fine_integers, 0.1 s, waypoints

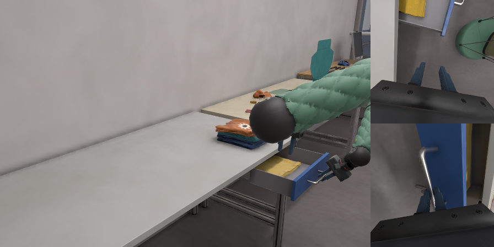R 485 -146 714, 70 0 -71, 71 1 70, 12. L 549 169 937, 7 -4 -100, -100 -1 -7, 36. Base. Camera 15 1443 1473, 61 -73 -31, -77 -64 0
48469,-14561,71401,17608,17692,7192,1182,54856,16878,93747,-22087,21989,-1196,3560,0,0,0

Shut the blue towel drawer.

53122,-14508,71567,17594,17593,7316,779,54873,16976,93778,-22082,21984,-1187,3560,-36,-59,1
